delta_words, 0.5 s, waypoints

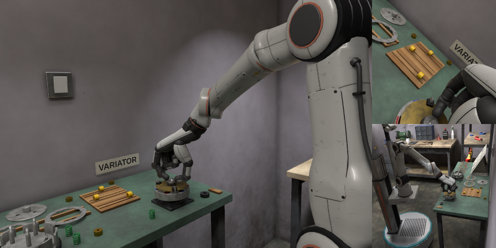R -56 303 835, -2 100 0, -84 -2 54, 11, tips 24 43 155, 25 86 156, 9 64 90, -14 60 80, -31 59 72. Camera 370, 0 14 99, 100 3 0

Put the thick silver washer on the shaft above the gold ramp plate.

R up 1 tipaway 0 open 1t500499500i500501500m500500500r500500501l500500500
